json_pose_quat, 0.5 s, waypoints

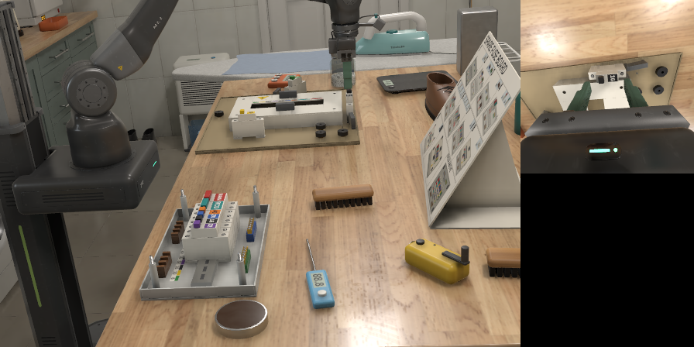R 677 228 972, 0 0 -100, -2 -100 0, 57. Base. Camera 652 -1546 1460, -12 92 -38, 99 9 -10
{"arm": {"position": [0.677, 0.228, 0.972], "rotation": [0.000, -1.000, 0.012, 0.002], "gripper": 0.057}, "base": [0.000, 0.000, 0.000]}

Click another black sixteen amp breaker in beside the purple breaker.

{"arm": {"position": [0.676, 0.227, 0.929]}}
